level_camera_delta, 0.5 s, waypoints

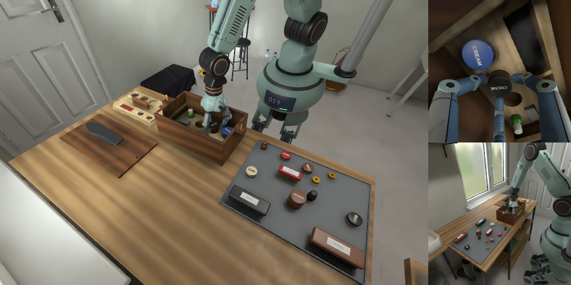R 2 506 583, 0 100 1, -100 0 2, 52, tips 0 -35 146, 29 16 146, -30 16 147. Base. Camera 561, 1 72 69, 100 -1 0

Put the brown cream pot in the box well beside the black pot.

R500488500500500500507t500497500i504502500m497502500 B500500500
